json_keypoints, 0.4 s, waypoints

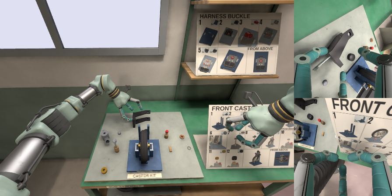R 434 -307 230, 28 28 -92, -20 -92 -34, 26, tips 0 -21 133, 18 10 132, -18 10 132. L 645 112 115, 3 -58 -82, 5 -82 58, 85, tips 0 50 147, 44 -25 146, -44 -25 147. Base. Camera 114 4 614, 80 5 -60, 6 -100 0
{"right": {"points": [400.6, -340.9, 340.4, 438.4, -286.5, 237.7, 429.4, -328.5, 222.3], "thumb": [0.0, -20.7, 132.7], "index": [18.3, 10.3, 132.4], "middle": [-18.1, 10.2, 132.5]}, "left": {"points": [640.8, 181.2, 213.0, 647.4, 69.4, 145.2, 642.2, 154.8, 84.7], "thumb": [0.0, 50.0, 146.7], "index": [43.8, -25.4, 146.5], "middle": [-43.7, -25.3, 146.9]}, "base": [0.0, 0.0, 0.000]}

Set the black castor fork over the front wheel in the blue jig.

{"right": {"points": [400.9, -340.6, 340.4, 438.5, -286.0, 237.7, 429.5, -328.3, 222.2], "index": [18.3, 10.4, 132.3], "middle": [-18.2, 10.3, 132.4]}, "left": {"points": [640.7, 169.1, 196.4, 647.9, 57.6, 128.1, 641.9, 143.2, 68.0], "thumb": [0.0, 50.2, 146.8], "index": [44.0, -25.4, 147.1], "middle": [-43.7, -25.7, 146.8]}, "base": [0.2, 0.0, 0.000]}
